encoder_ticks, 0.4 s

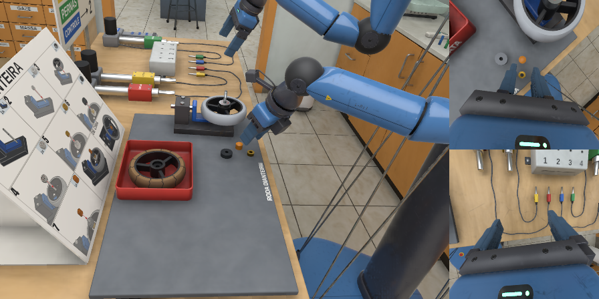R joints 29 1 112 0 -86 142, 474 -431 162, 40 -22 -89, 10 -96 28, 94. L joints -31 -2 97 11 -70 156, 440 -45 67, 28 -37 -88, -80 -60 0, 32. Torso joints 830. Camera 617 652 532, -13 -80 -59, -99 9 10
2374,2054,3327,2049,1070,3667,94,1699,2029,3154,2174,1252,3825,32,830

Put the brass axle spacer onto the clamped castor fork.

2374,2054,3326,2048,1070,3667,94,1699,2028,3137,2174,1271,3824,32,830
